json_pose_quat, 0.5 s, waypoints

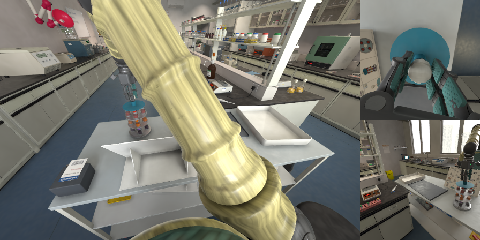R 848 -228 287, 0 0 -100, 74 -67 0, 37. Base. Head -37 36. Camera 120 -53 606, 65 -49 -59, -60 -80 0
{"arm": {"position": [0.848, -0.228, 0.287], "rotation": [0.001, 0.913, 0.408, 0.001], "gripper": 0.037}, "base": [0.000, 0.000, 0.000], "head": [-0.646, 0.627]}

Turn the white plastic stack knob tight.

{"arm": {"position": [0.848, -0.227, 0.287], "rotation": [-0.003, 0.915, 0.403, -0.001], "gripper": 0.052}}
